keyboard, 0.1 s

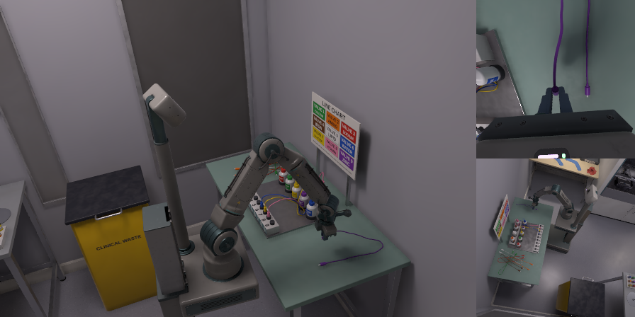R 274 1194 1239, 1 97 25, 20 24 -95, 12. Base. Camera 1295, -4 53 85, 100 9 0

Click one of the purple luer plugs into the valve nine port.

> r4 w5 k1 e1 l4 x12
